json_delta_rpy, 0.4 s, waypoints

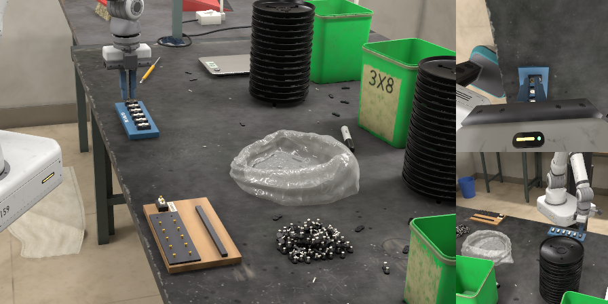R 204 444 807, 0 -1 -100, 77 64 0, 9. Camera 919 -1003 1385, -27 87 -42, 95 31 3

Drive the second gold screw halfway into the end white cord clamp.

{"arm": {"position": {"x": 0.9, "y": -0.4, "z": -0.2}, "rotation": {"roll": 0.3, "pitch": 0.6, "yaw": 55.6}}}
